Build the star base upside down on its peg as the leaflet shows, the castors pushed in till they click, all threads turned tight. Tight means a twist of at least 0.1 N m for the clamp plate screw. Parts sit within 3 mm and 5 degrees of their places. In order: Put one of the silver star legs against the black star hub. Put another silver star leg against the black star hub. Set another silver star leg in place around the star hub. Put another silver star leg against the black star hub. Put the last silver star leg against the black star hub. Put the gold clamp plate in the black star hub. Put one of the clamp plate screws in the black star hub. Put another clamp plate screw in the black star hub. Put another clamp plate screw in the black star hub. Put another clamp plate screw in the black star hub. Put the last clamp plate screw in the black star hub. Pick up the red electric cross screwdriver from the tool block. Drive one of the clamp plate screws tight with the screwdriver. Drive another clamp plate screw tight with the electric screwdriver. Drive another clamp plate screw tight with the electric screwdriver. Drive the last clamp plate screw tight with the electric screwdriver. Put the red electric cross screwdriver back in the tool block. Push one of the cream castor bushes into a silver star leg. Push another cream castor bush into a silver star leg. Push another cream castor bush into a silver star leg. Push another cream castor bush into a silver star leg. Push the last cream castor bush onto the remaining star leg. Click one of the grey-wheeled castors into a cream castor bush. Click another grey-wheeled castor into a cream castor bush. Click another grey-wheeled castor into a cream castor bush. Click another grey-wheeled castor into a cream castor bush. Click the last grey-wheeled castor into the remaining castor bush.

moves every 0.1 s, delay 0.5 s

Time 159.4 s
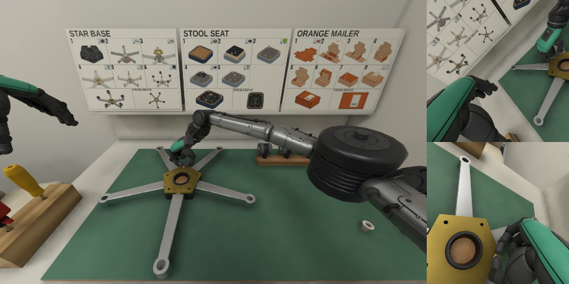C533 R470596353507600498403507525001t517533608i520553606m507546563r490544556l478542551e553540295 L409540317500600500480500402096t515512623i521394624m504394625r487393622l472396602e372536229 E500520

Rm500499503r500499502l501499502
hold
Rt501507496i500500504m500499503r500499502l501499502
hold
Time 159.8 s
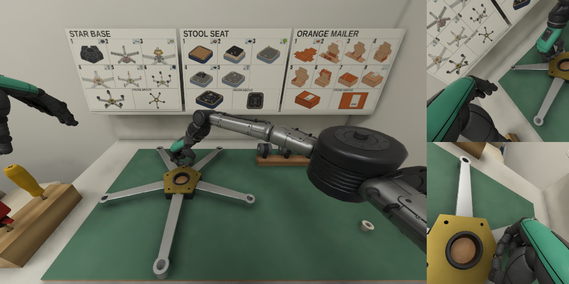C533 R470596353507600498403507525000t517533608i521547602m507546562r490544556l478542551e553540295 L409540317500600500480500402096t515512623i521394624m504394625r487393622l472396602e372536229 E500520

Rt501509496i500499503
hold
Rt501511495i500499502
hold
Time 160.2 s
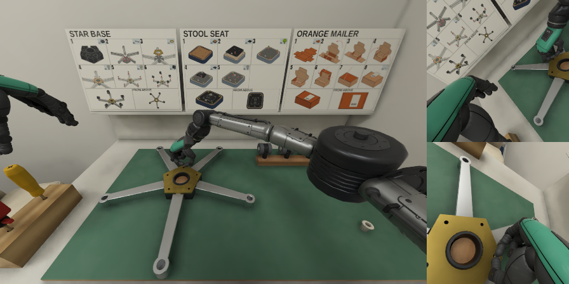C533 R470596353507600498403507525000t517533609i521547602m507544565r490542558l479541553e553540295 L409540317500600500480500402096t515512623i521394624m504394625r487393622l472396602e372536229 E500520

hold
hold
R501492503500503500500r500500501
R503485507500506500500t501507495i499502502m500500502r500500502l500500501
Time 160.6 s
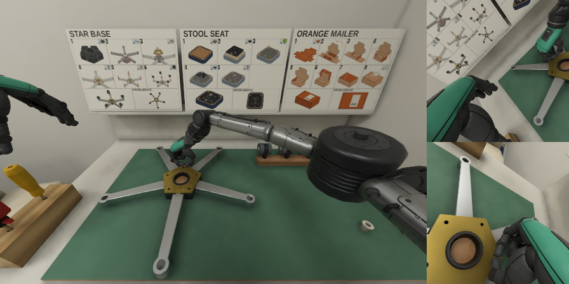C533 R470596353507600498403507525000t517533610i521546603m507544567r490542559l479540554e553540295 L409540317500600500480500402096t515512623i521394624m504394625r487393622l472396602e372536229 E500520

R506487512501511501500t501501496i499510504m500500505r500499504l501499502
R509493517501516502500t501496497i498517504m500500506r500499505l500499505
R510496520501518502500t501494499i498518504m500500505r500499505
R509496521502519501500t500494501i498511501r500499503
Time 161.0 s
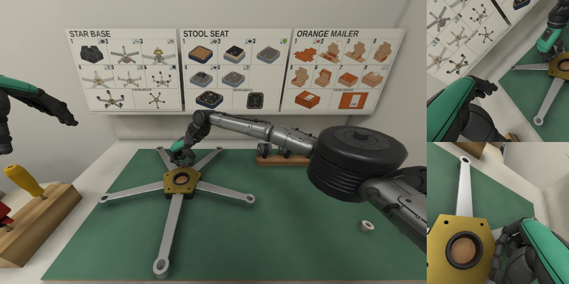C533 R470596353507600497404507525000t517534610i521545603m507544567r490542559l479540554e553540295 L409540317500600500480500402096t515512623i521394624m504394625r487393622l472396602e372536229 E500520

R509497521502519501500t500498499l500500502
R509496520502518501500e498491499
R510496520501518501500e496490499
R509496520501518501500
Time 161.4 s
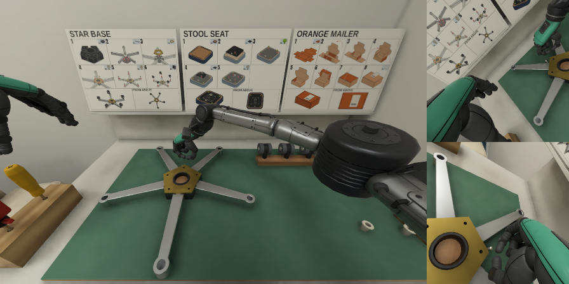C533 R473591359504600497410505543003t518533607i519558607m507543572r490541564l479539557e554538295 L409540317500600500480500402096t515512623i521394624m504394625r487393622l472396602e372536229 E500520

R508497518502516501500
R506497514502513501500
R504498507501508501500
hold
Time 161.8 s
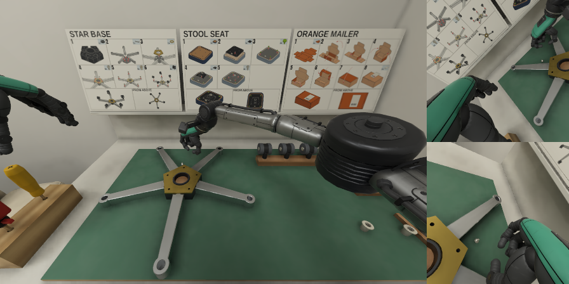C533 R477590369502600499425502566010t518529606i518565608m507543574r490540566l479539560e554535294 L409540317500600500480500402096t515512623i521394624m504394625r487393622l472396602e372536229 E500520

hold
hold
R492504495500495503500t500505500i500495500
R484508490499490506500
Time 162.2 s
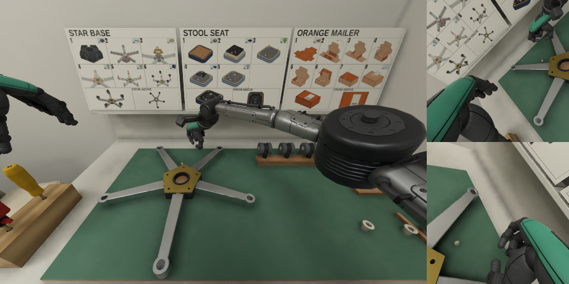C533 R479588375500600500442500581010t518529606i518565608m507543574r490540566l479539560e552533294 L409540317500600500480500402096t515512623i521394624m504394625r487393622l472396602e372535229 E500520

R478513487499487508500i501495500
R475514486499486509500i501495500
R475517484499485510500
R476518485499486510500t500501500i500497500
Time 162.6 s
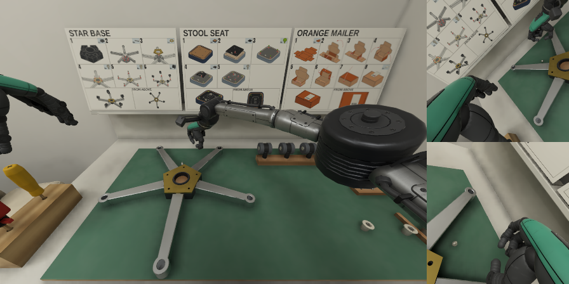C533 R479588375499600500442499581010t518529606i518565608m507543574r490540566l479539560e552532294 L409540317500600500480500402096t515512623i521394624m504394625r487393622l472396602e372535229 E500520

R483520490499490507500t500502500
R490520494499494504500t500503500
R496513497t500499499i500498499
Rt500501498i501496498m500500499r500501499l500500498
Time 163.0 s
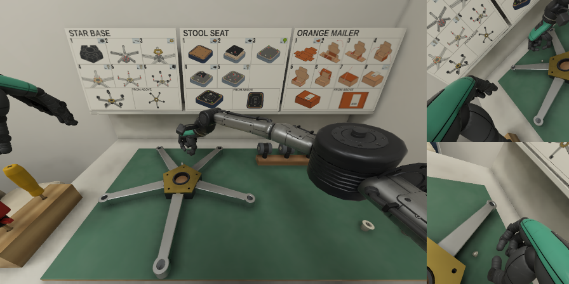C533 R469594369487599497427493568002t518534606i519559608m507543574r490540566l479539560e552539295 L409540317500600500480500402096t515512623i521394624m504394625r487393622l472396602e372535229 E500520

Rt500499500i500499500m500500501r500501500l501500500
R500500499500500501500t500502500i500499500m499500500l500500499
Rt500504499i500497499m500500497r500500498l500501498
Rt500499500i500501500m500500501r500500501l500500501
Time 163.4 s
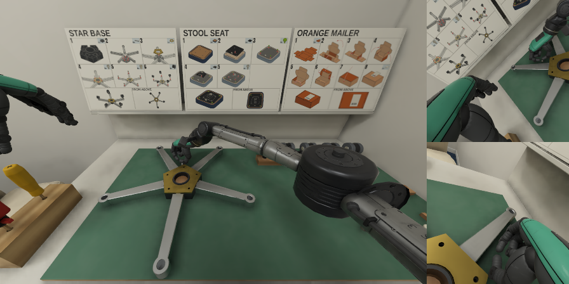C533 R462602365479598493420487558000t518536606i519557608m507543574r490540566l479539560e549549294 L409540317500600500480500402096t515512623i521394624m504394625r487393622l472396602e372535229 E500520

R500504500t500500501i500502501m500500501l500500501
R500509501
R500510501t500501501
R501508502
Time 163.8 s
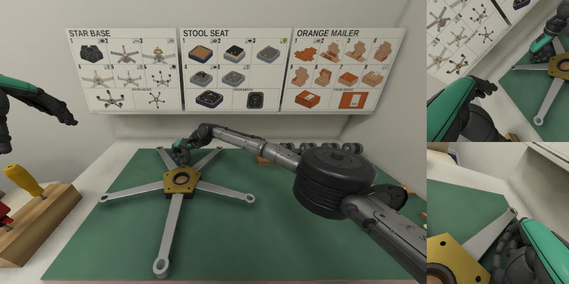C533 R462603365478597493420486558000t518537606i519555607m506543574r490541566l479539559e549550294 L409540317500600500480500402096t515512623i521394624m504394625r487393622l472396602e372535229 E500520

R503505503
R504502504
R506499505
R506499505
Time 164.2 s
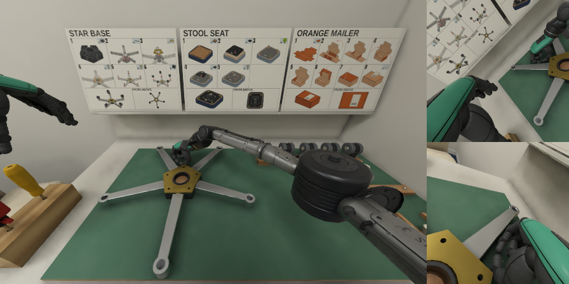C533 R462605366478597493420486558000t518537606i519556608m506543574r490541566l478539560e548552294 L409540317500600500480500402096t515512623i521394624m504394625r487393622l472396602e372535229 E500520

R506500506
R505499505
R505497505
R504494504
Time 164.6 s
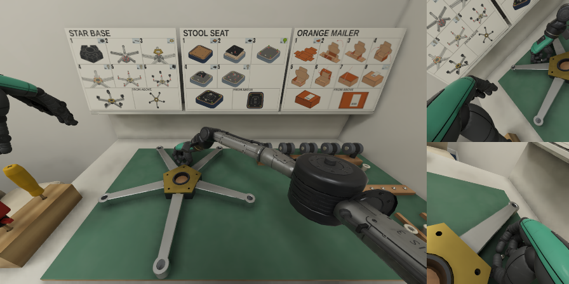C533 R463607367478597493420486558000t518538606i519556608m506543574r490541566l478539560e547553293 L409540317500600500480500402096t515512623i521394624m504394625r487393622l472396602e372535229 E500520

R502489502e502491501
R500485499e504489502
R500489499
R500496499
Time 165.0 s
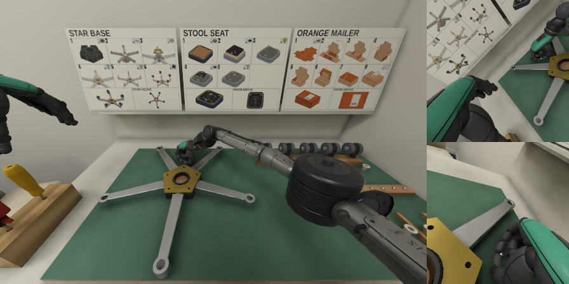C533 R466607369478597493420486558000t518538606i519556608m506543574r490541566l478539560e546554293 L409540317500600500480500402096t515512623i521394624m504394625r487393622l472396602e372535229 E500520

hold
hold
R496500501503504497500
R492500501506507495500
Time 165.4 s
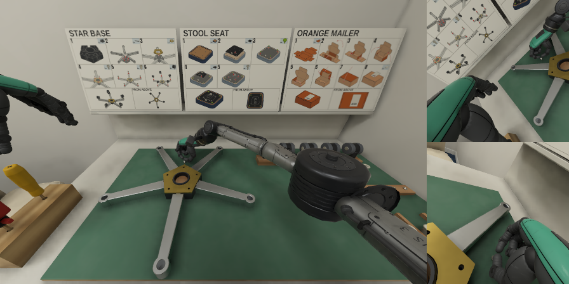C533 R466603370478597494420486558000t518538606i519556608m506543574r490541566l478539560e546551294 L409540317500600500480500402096t515512623i521394624m504394625r487393622l472396602e372536229 E500520

R489500501508509494500
R489502502508511493500
R491504502506508495500
R495505501504504497500
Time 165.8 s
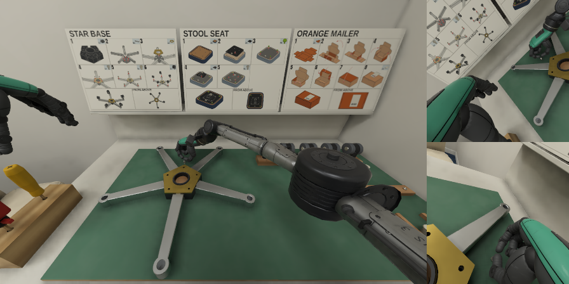C533 R466603370479598494420486559000t518538606i519556608m506543574r490541566l478539560e547550294 L409540317500600500480500402096t515512623i521394624m504394625r487393622l472396602e372536229 E500520

R499507501502502499500
R501507502e499508499
R503504504e500510499
R504502505e499508499
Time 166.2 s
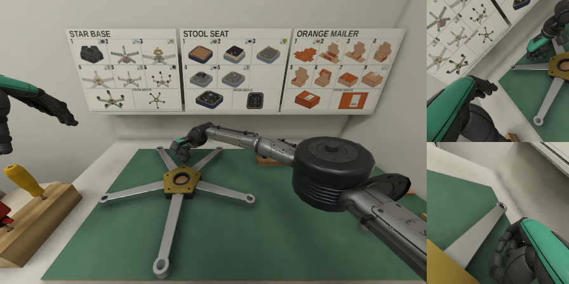C533 R462603371488599507428487568000t518538606i519556608m506543574r490541566l478539560e546545294 L409540317500600500480500402096t515512623i521394624m504394625r487393622l472396602e372536229 E500520

R505500506e499506499
R504499506e498505499
R505497505e499504500
R503494504e500502500
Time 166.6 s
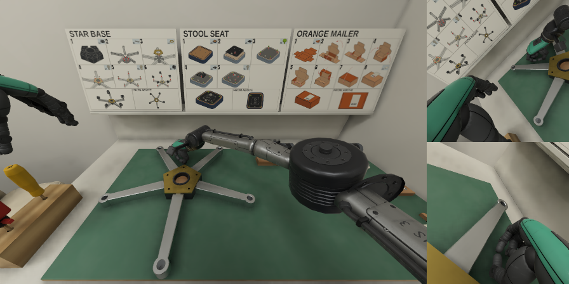C533 R462606372490599509429486569000t518538606i519556608m506543574r490541566l478539560e544546294 L409540317500600500480500402096t515512623i521394624m504394625r487393622l472396602e372536229 E500520

R502488502t499499501e502499500
R500485499e503496501
R499489499e502496501
hold
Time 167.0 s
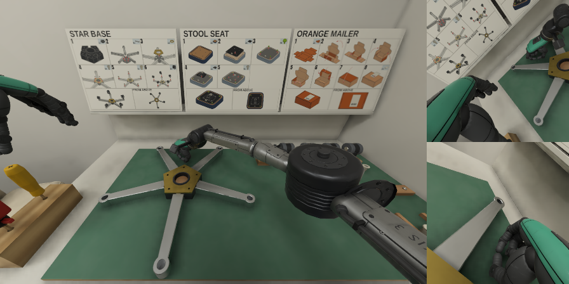C533 R463606375490599510429486569000t518539606i519556608m506543574r490541566l478539560e543549294 L409540317500600500480500402096t515512623i521394624m504394625r487393622l472396602e372535229 E500520

R500500500
hold
Rt500499500i499502500
R501500498502499497500t500493500i499507500
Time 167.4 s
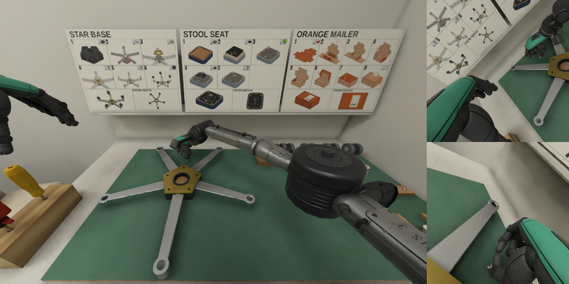C533 R464601376490599510429486569000t517538607i519556608m506543574r490541566l478539560e544549294 L409540317500600500480500402096t515512623i521394624m504394625r487393622l472396602e372536229 E500520

R502501497505498493500t500491501i499508500
R503502496507497489500e501498500
R503503495508496487500t500497500e500501500
R502503495508496487500t500499499e499502500
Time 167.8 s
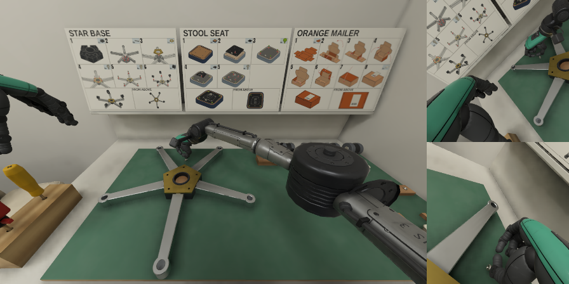C533 R464601375490599510429486569000t517538607i519556608m506543574r490541566l478539560e544548293 L409540317500600500480500402096t515512623i521394624m504394625r487393622l472396602e372535229 E500520

R502503497509496487500e498502500
R501503498509496487500e496503499
R501504499509496487500e494505499
R501504500509496487500e493506498
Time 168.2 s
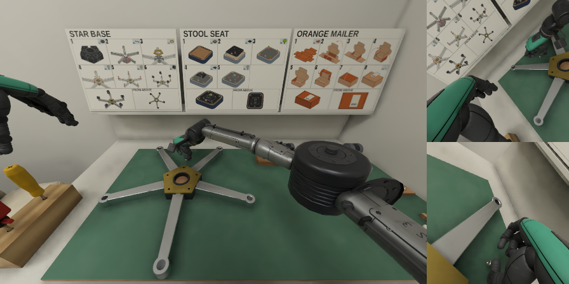C533 R466602375501599517426489566009t517529608i518564608m506543574r490541566l478539560e545547294 L409540317500600500480500402096t515512623i521394624m504394625r487393622l472396602e372536229 E500520

R501504501509497487500e492507498
R500503501508497489500e492507498
R499504501507497491500
R500501501505498494500
